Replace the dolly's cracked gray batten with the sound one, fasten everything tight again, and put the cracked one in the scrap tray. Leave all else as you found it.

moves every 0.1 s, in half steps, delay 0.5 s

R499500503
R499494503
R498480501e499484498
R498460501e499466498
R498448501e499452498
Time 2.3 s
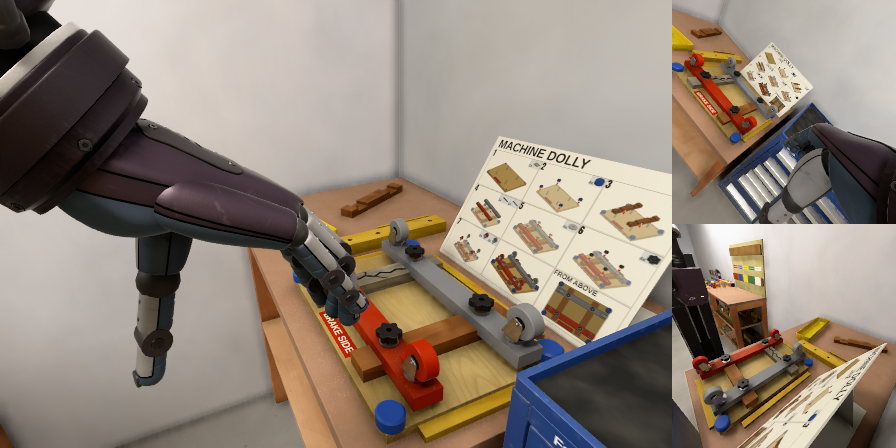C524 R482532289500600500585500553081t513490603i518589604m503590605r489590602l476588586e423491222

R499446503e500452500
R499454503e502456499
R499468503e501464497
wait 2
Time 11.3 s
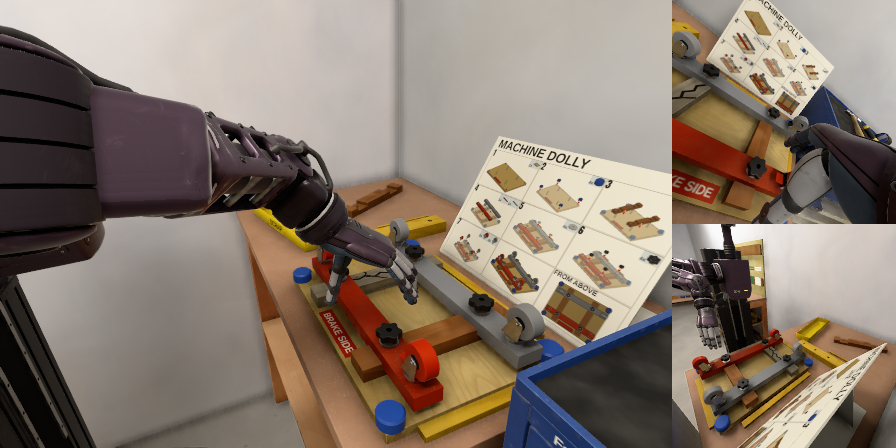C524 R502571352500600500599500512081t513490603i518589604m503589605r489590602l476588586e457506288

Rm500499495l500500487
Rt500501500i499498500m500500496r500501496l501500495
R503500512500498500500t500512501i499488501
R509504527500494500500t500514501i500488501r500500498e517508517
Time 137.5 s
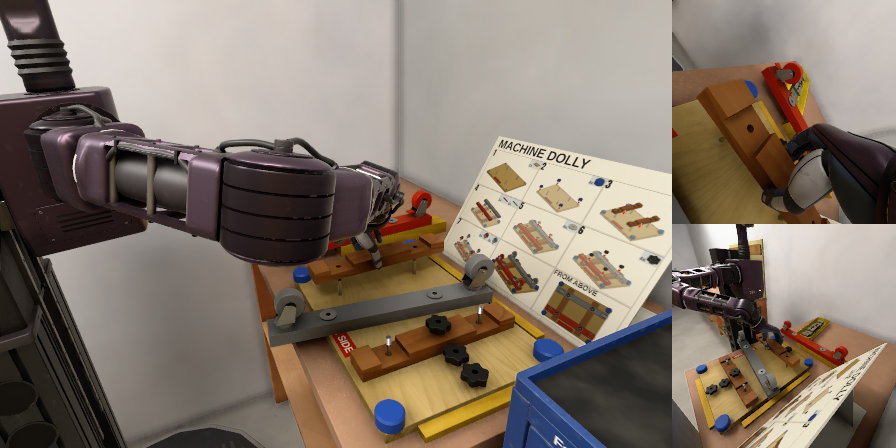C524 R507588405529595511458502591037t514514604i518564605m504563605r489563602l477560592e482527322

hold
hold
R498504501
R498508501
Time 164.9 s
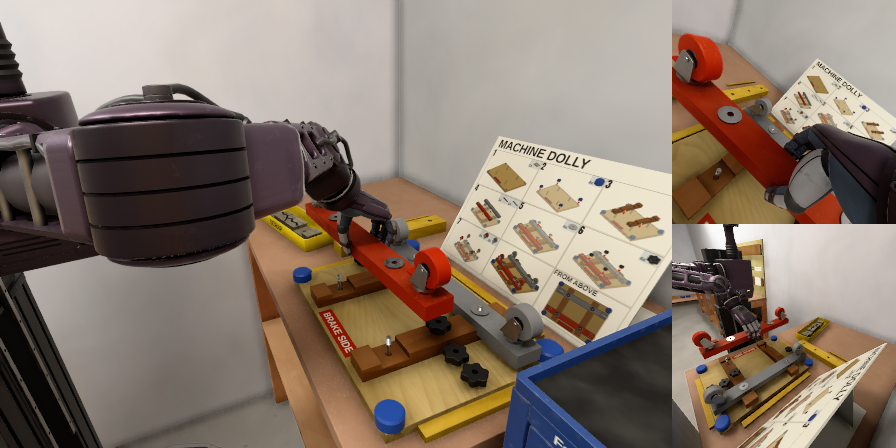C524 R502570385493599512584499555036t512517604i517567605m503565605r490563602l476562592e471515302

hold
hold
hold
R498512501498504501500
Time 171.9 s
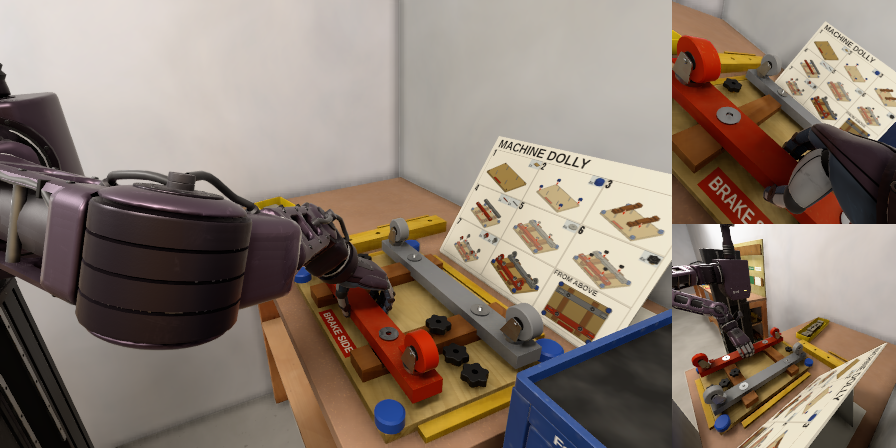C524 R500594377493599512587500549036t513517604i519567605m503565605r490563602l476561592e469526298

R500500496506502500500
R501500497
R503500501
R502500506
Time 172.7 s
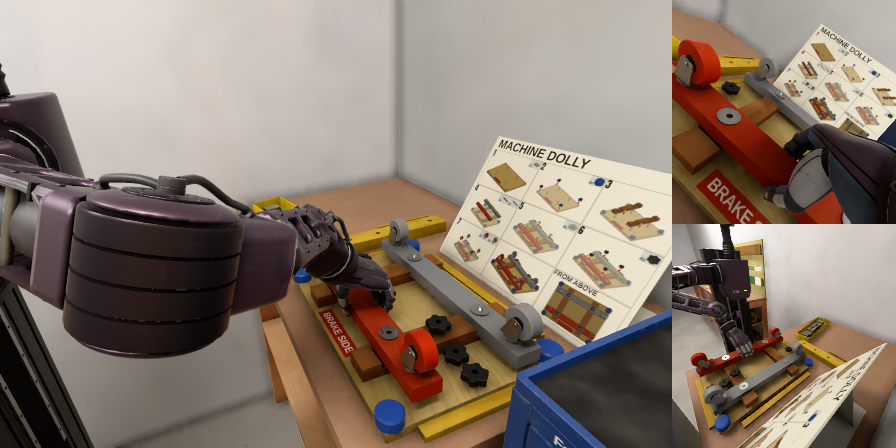C524 R500594377493599515587499549036t513517604i517567605m503565605r489563602l476562592e468527297

R493498499
R494498496
R498498494r501493499
R500498496
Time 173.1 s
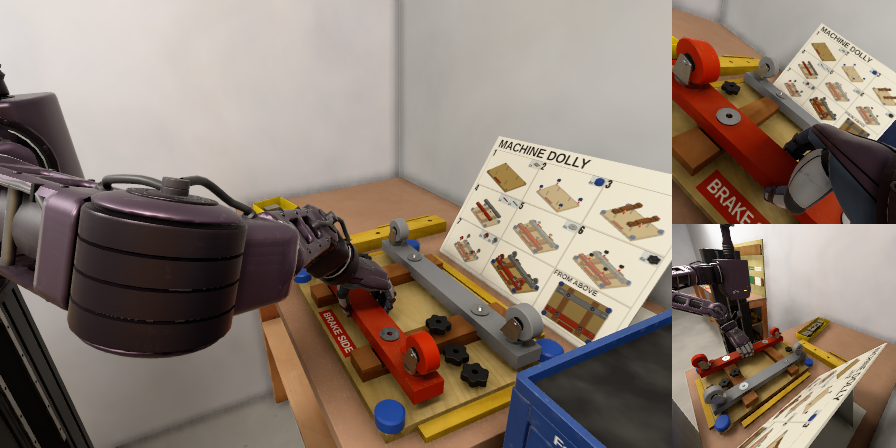C524 R500594377493599515587499549036t513517604i517566605m503565605r489563602l476562592e468527298

R503498497
R504498500
R505498502
R502498506
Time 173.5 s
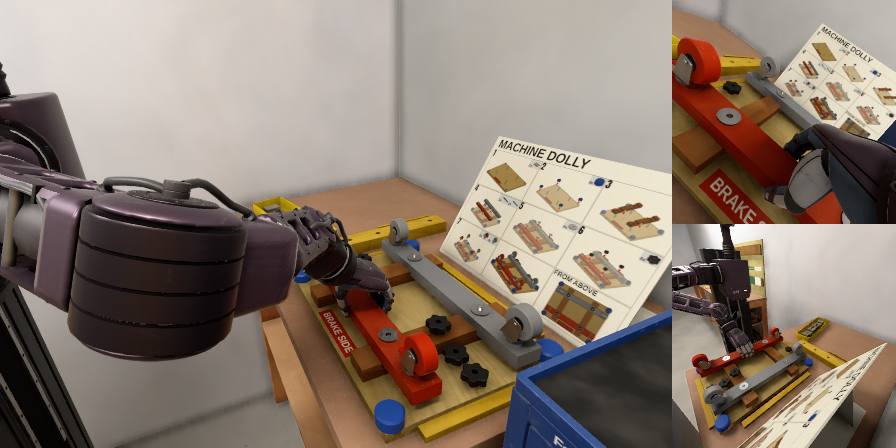C524 R500595377493599515587499549036t512517604i517567605m503565606r489564603l476562592e468527297

R500498506
R498498505
R495498504
R493498503
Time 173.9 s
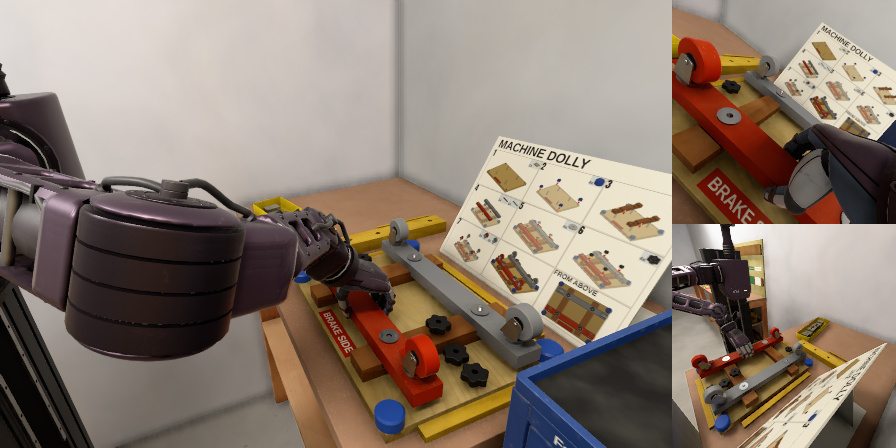C524 R500595377493599515587499549036t513517604i517566605m503565606r489563603l476562592e468527297

R493500499
R494500496
R498500494
R500500496
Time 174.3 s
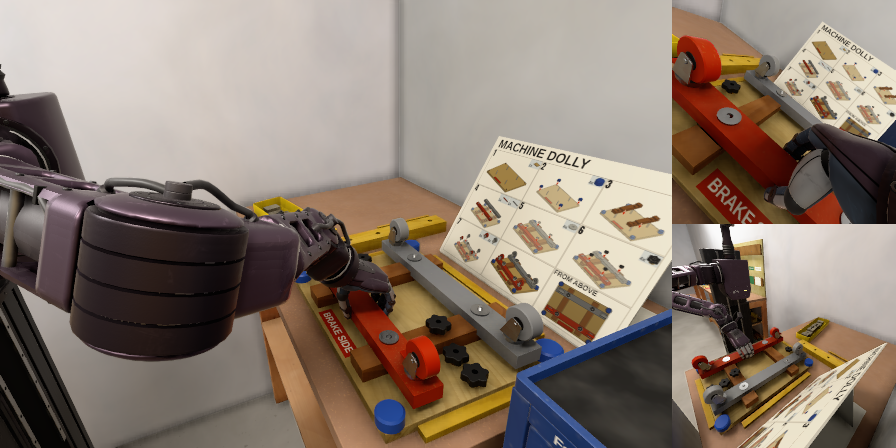C524 R500595377493599515587499549036t512517604i517566605m503565606r489563603l476561592e468527298

R501502497
R500502500
R499504503e503494503
hold
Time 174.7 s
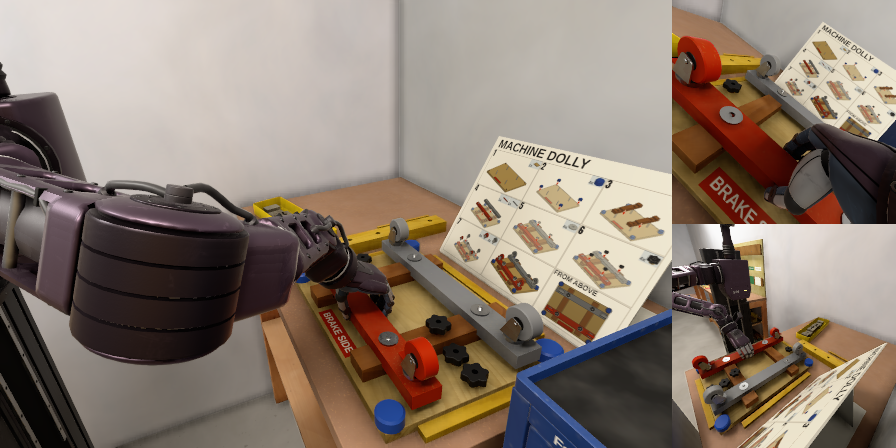C524 R500596377493599515587499549036t512517604i517566605m503565606r489563603l476561592e468528297

hold
hold
hold
hold
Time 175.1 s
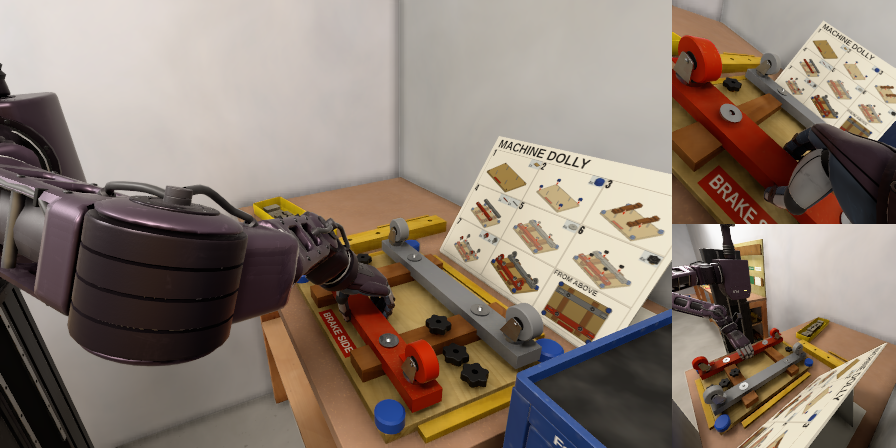C524 R500596377493599515587499549036t513517604i517566605m503565606r490563603l476561592e468528297

hold
R499498503
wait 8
R499494503
R501490502500498500500
R498486501
R496484500
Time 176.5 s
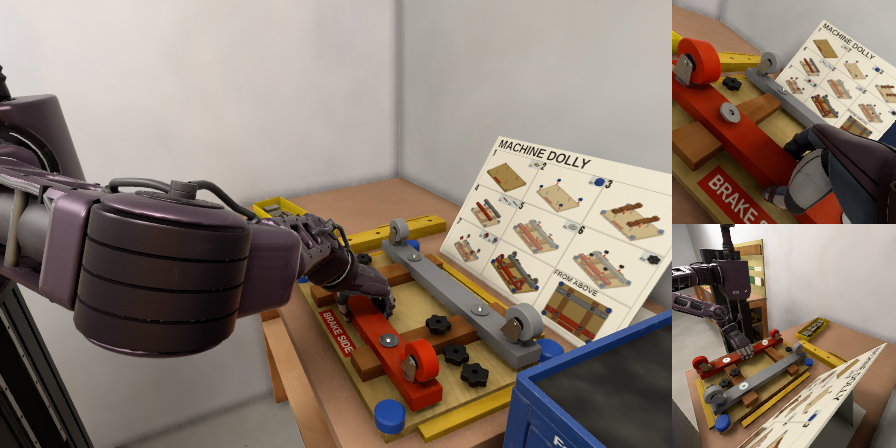C524 R500597377493599514587499549036t513517604i517566605m503565606r489563603l476561592e469528298

R498484501
R499484503t502541481m501487496r500493498l501499500
R499486503
hold
hold
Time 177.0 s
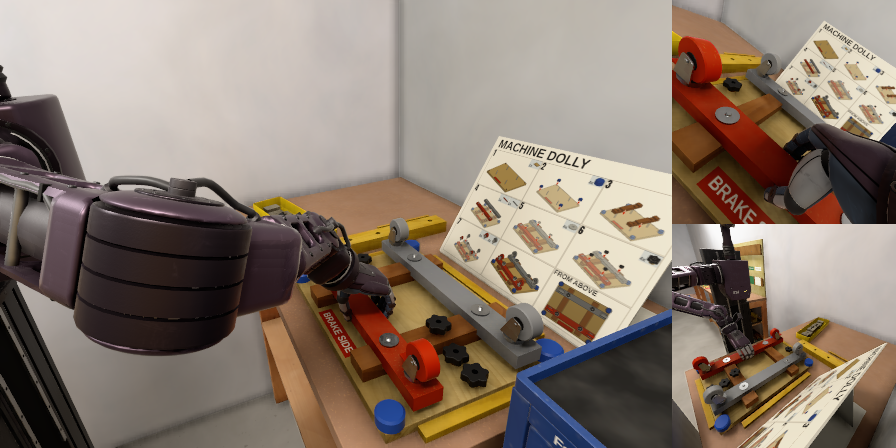C524 R500596377493599514587499549036t513517604i517566605m503565606r489563603l476561592e468527298

R497494499
hold
hold
hold
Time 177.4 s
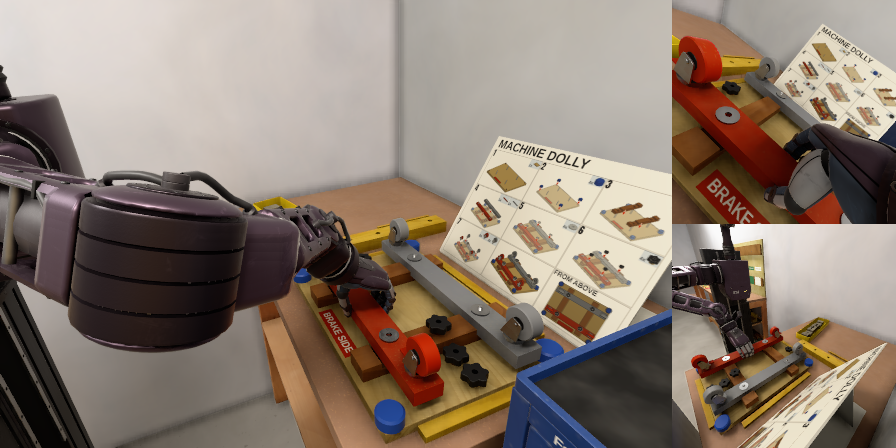C524 R500594377493599514587499549036t512517604i517566605m503565606r489563603l476561592e468526298

hold
hold
hold
hold
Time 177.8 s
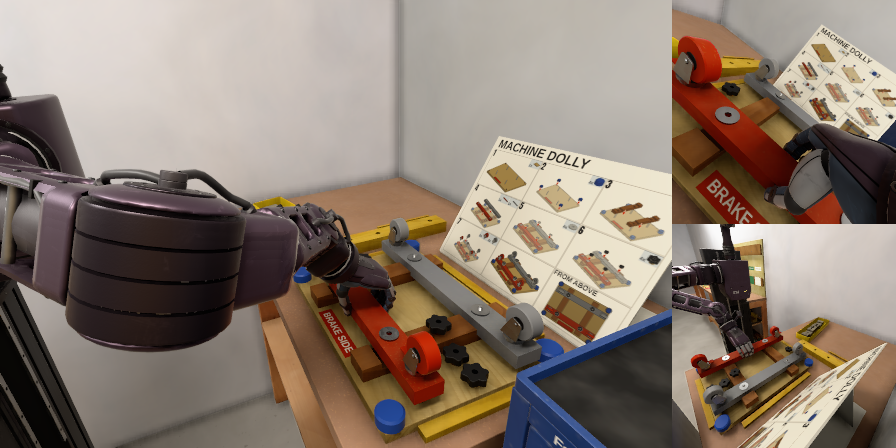C524 R500593377493599515587499549036t512517604i517566605m503565606r489563603l476562592e468526297

hold
R499498498499502498500
R500500496497502497500
R501500497
R504500499497502499500
R503500501
R501502504
R500502504
R495500504
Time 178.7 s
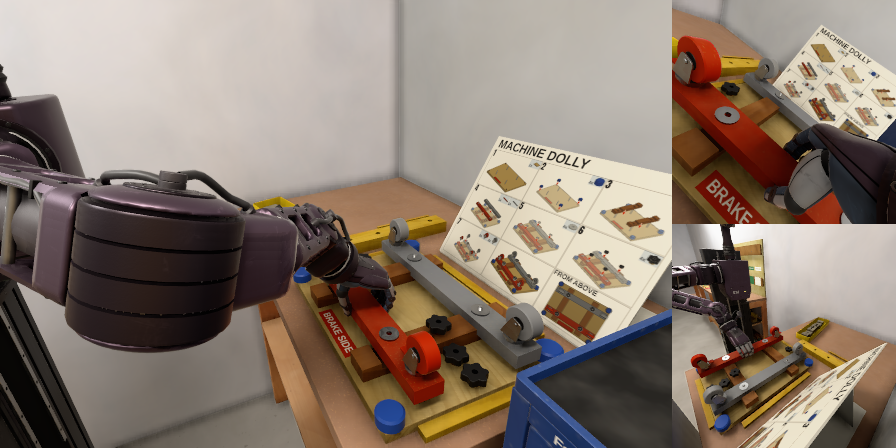C524 R500594377494599514587499549036t512517604i517566605m503565606r489563603l477562592e468526297

R494498500
R493498499
R496498495
Rt503541481r501493499l499498500
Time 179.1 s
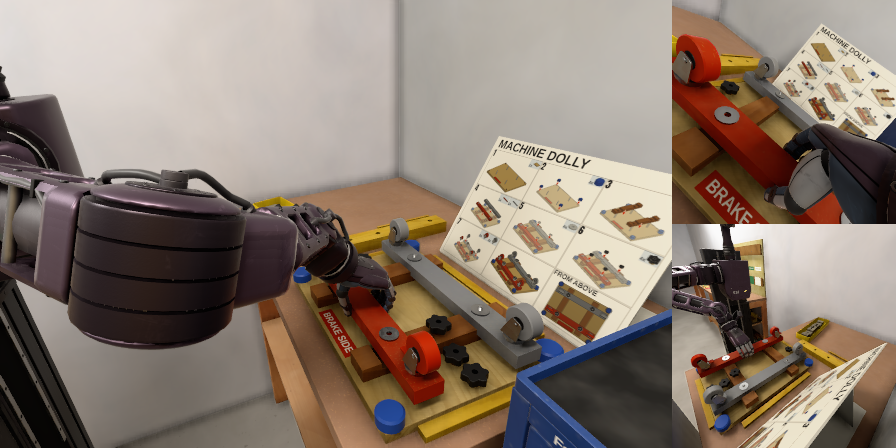C524 R500594377494599513588499548036t512516604i517566605m503565605r489563602l477562592e468526298

R500498496
R503498497
R506498498
R506498500i500477494l500500499
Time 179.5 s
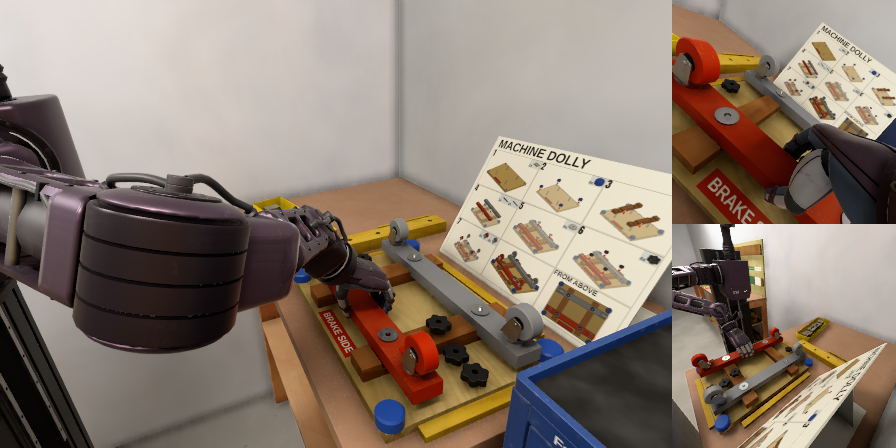C524 R500595377494599513588499548036t512517604i517566605m503565606r489563602l477562592e468527298

R505498502
R501500504
R498500505
R495500504
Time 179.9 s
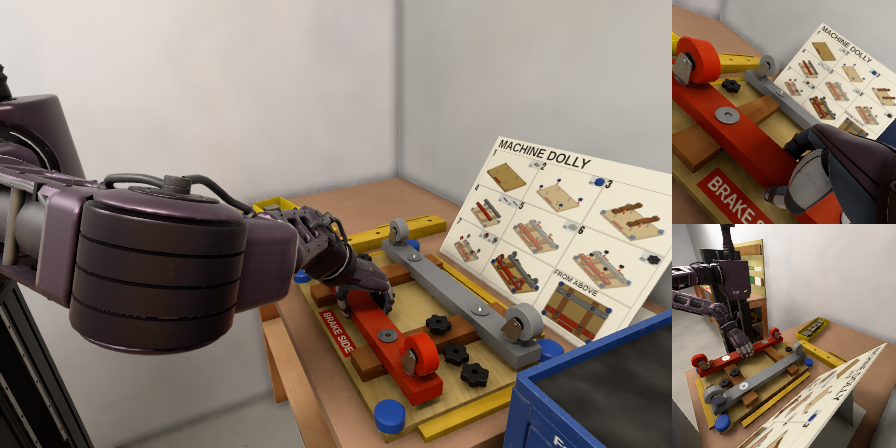C524 R500595377494599513587499549036t513517604i517566605m503565606r489563603l476561592e468527298

R494500502
R493500499
R494498496l501498500
R498498494
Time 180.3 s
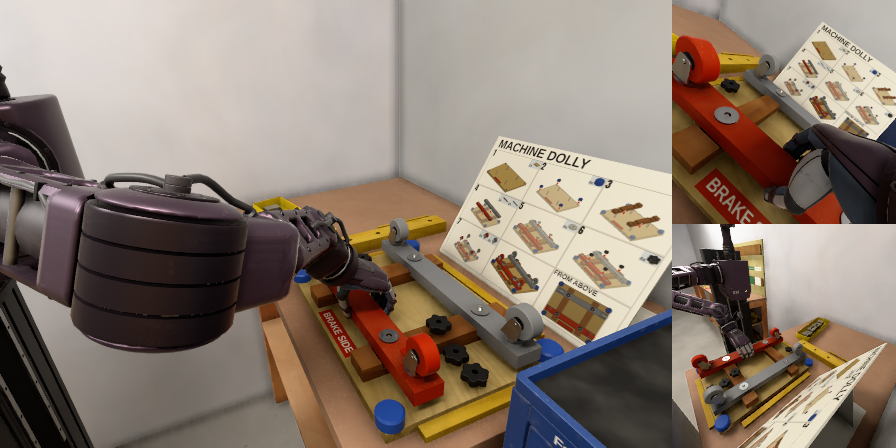C524 R500595377494599513588499548036t513516604i518566605m504565605r490563603l476562591e469527298

R500500496
R503502497
R502504499
R500504500
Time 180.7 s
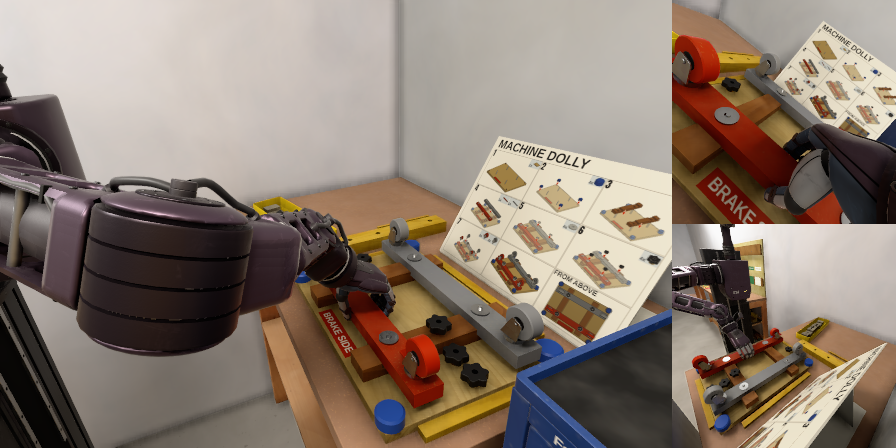C524 R500596377494599513588499548036t512517604i518566605m504565605r490563603l476562591e469527298

hold
R498498501
hold
hold
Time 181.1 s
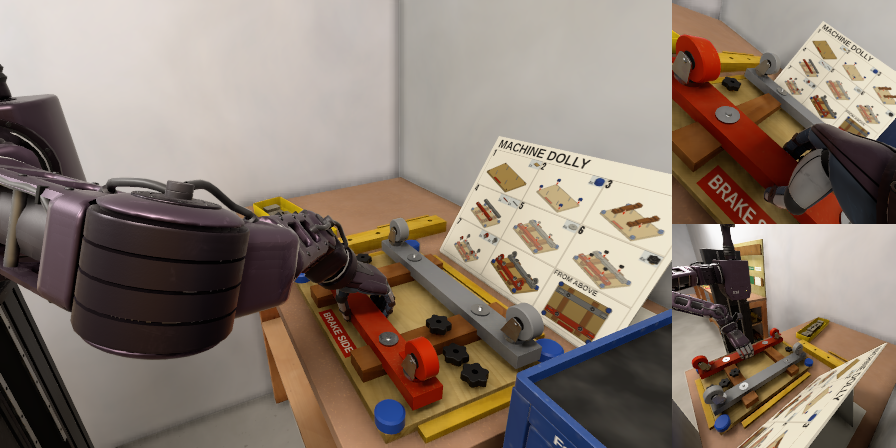C524 R500596377494599513587499548036t513517604i518566605m504565605r490563603l476562591e468528298

R498498501t500523494i500488498m500493498r500496499l500499500
Rt501500500i500500501m500499500r500499500l501500500
R498496501t500498500i500502500m500502500r500502500l500502500
R498490501t500497500i500504500m500504500r500505500l500505500
R498478501t500488499i500510499m500510500r500509500l500512500
R498462501497502499500t500483499i500514500m500513500r500513499l500515499
R504444499495506498500t500489500i500507500m500507500r500509499l500510499
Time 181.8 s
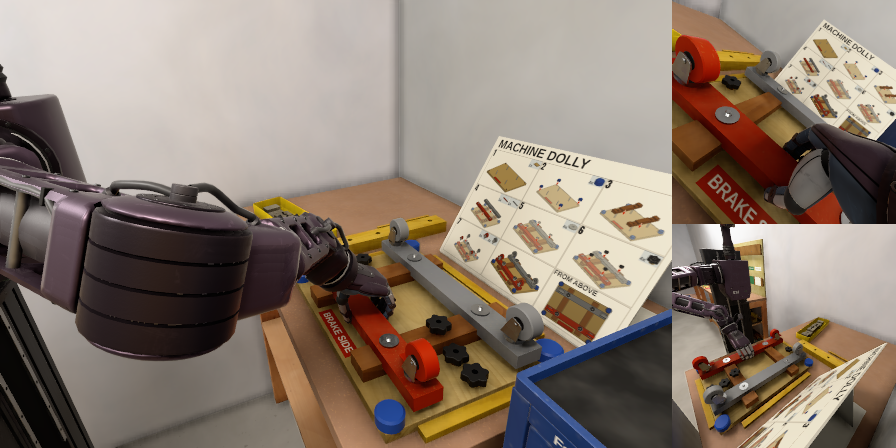C524 R500597377494599513588499548037t513516604i518566605m504565605r490563603l476562591e469528298

R515432494492508497500t500497500i500499499
R538440483490510497500t500502500e499460498
R562462471490510496500i500498500e498468501
R585482460490510496500t500501500e501480504
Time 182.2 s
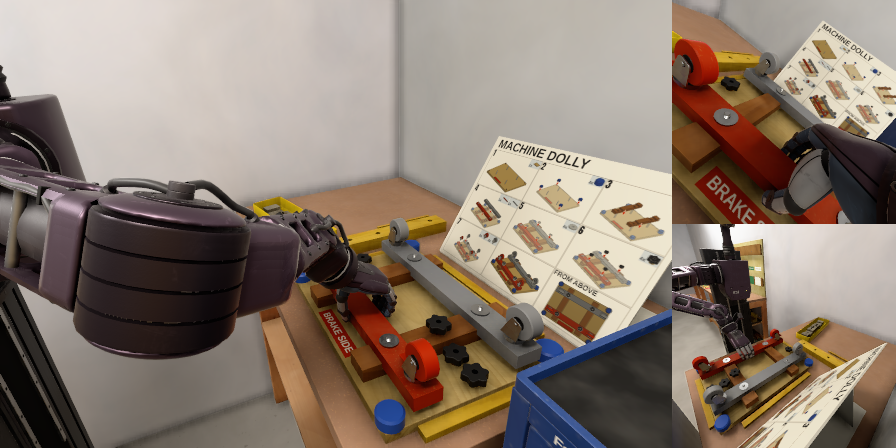C524 R500595377494599513588499548048t513510604i518572606m503570606r489569603l476568592e468527298

R596498453490510496500e502490506
R594502456490510496500e507492512
R581514461490508496500
R554522474
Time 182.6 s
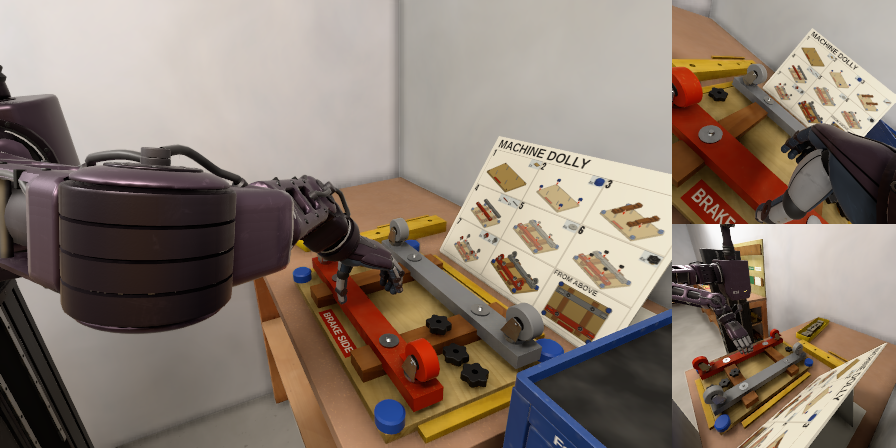C524 R503584375496599509590499544064t513501604i518577605m503577606r489577602l476578590e468522297

R529528486
R509522496499502498500
hold
hold
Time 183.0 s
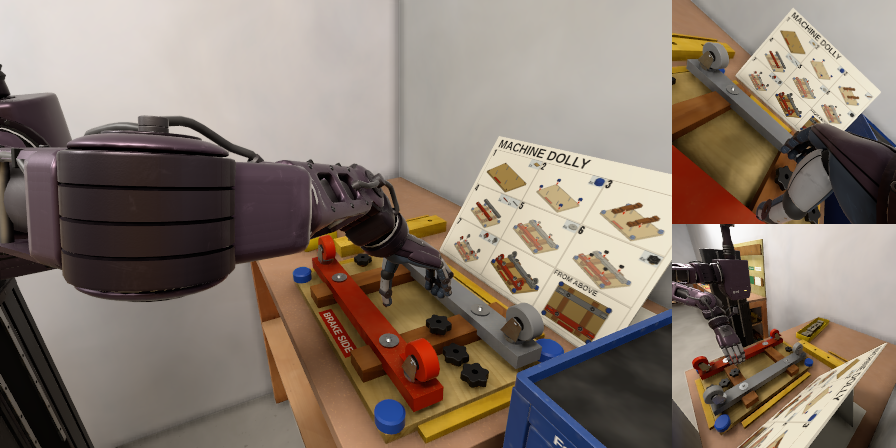C524 R521583366499600503592500538063t513502604i518576606m503577606r489577602l476578590e469518299

hold
hold
Ri499501500m500499499
Rt500497501i498504500m500487496r500494500l501499501
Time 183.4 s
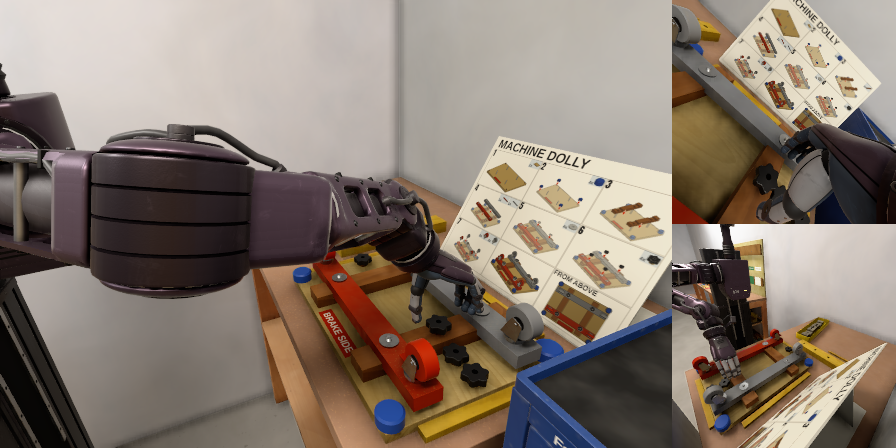C524 R529587363500600500593500536063t513502604i518576606m503577606r489577602l476578590e470520302

Rt500493500i497508499m500470485r500473492l502484503
Rt500490499i496510498m501466470r502459472l505462493
Rt500491498i497508498m502475463r502467458l506457471
Rt500494499l503475457
Ri499502500l500496470
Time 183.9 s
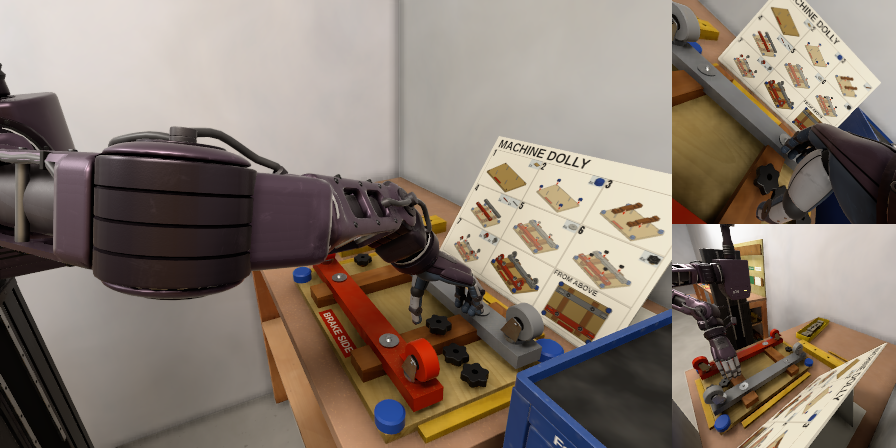C524 R529588363500600500593500536063t513502604i518576606m503577606r489577602l476578590e471521302

Rl499502487
Rm500500499r500500498l500501497
hold
R498504501t500512502i500488502r500500497l501500498
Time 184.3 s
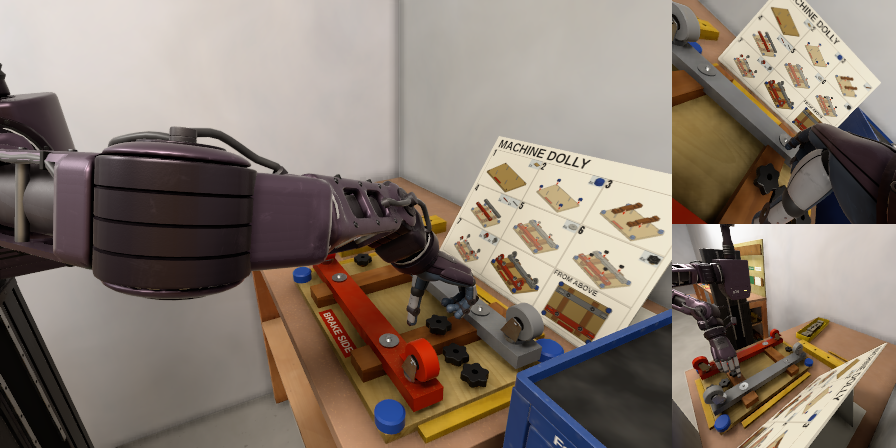C524 R529588363500600500593500536059t513492604i514587604m505539575r491536574l482538583e470521302

R497516503
R497526503t500514501i500487501l500500499
R497530503t500503500i500499500
R499522503t500510500i500489500m500500498r500500499l500500499
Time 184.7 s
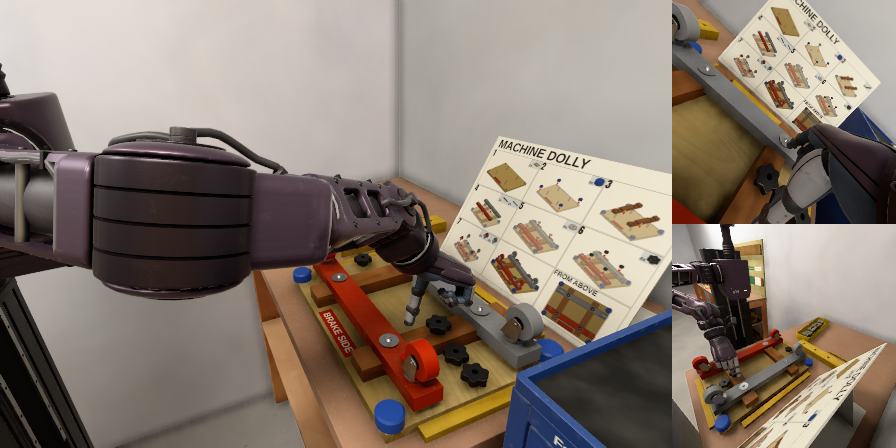C524 R529588363500600500593500536061t513489603i513589604m505536563r491534558l482533551e471521302

Rt500501499i500497499m500500499l501500500
R498502501t500501499
Rt500503500i500495500l500500501
Rt500501500i500501500m500500501
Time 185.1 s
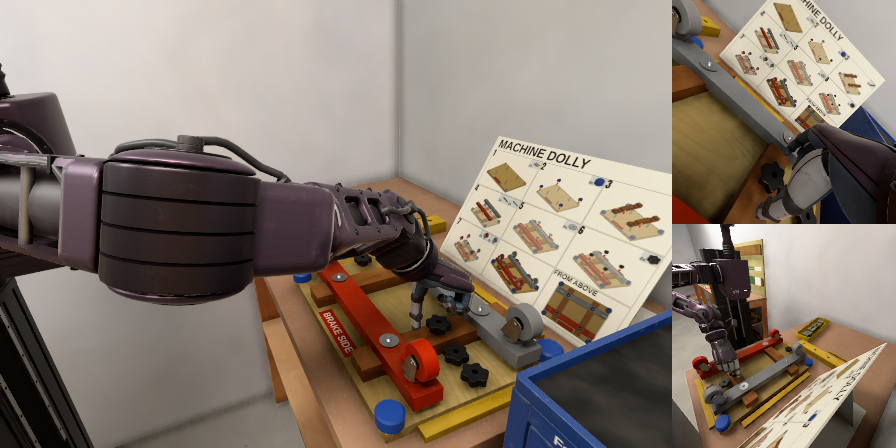C524 R529591363500600500593500536040t513503605i513575606m505537563r491533556l482533550e471522302

Rt500504500i500494500
Rt500504500i500495500
Rt500504500i500495500
Rt500504500i500495500
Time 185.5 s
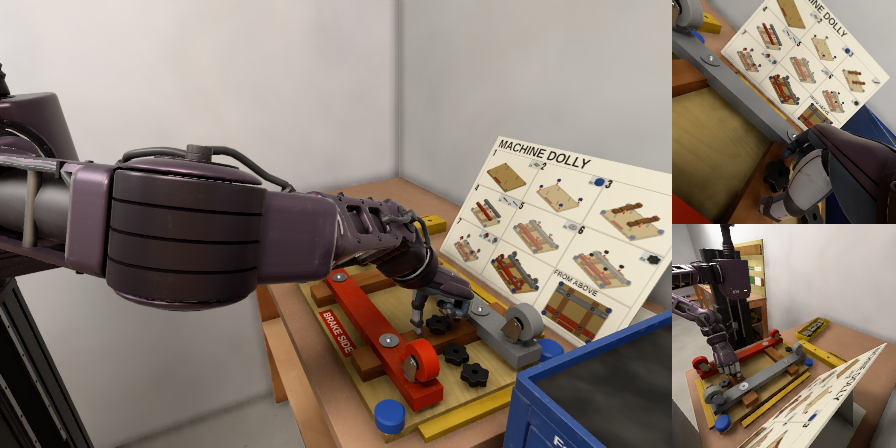C524 R529593363500600500593500536035t513506604i513571605m505537562r491533555l482533550e471524303

Rt500504500i500495500
Rt500504500i500495500
Rt500504500i500495500
Rt500501500i500499500
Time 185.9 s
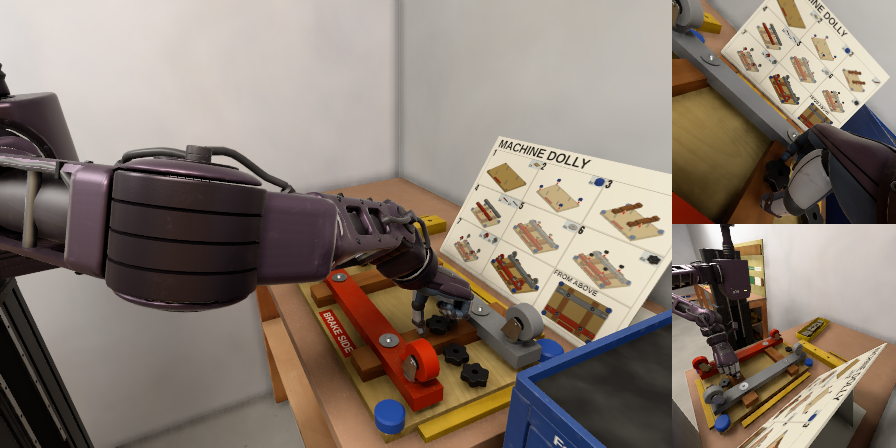C524 R529593363500600500593500536027t513511605i513565605m505537563r491533555l482533550e471524303

Rt500506499i500494499m500500499l500500499
Rt500512498i501489497m500500497r500500498l501500498
R498496501500498500500t501514497i502486496
R498484501500492500500m500500497r500500497l501500498
R496466501500486500500t501515497i502486497m500500497l501500498
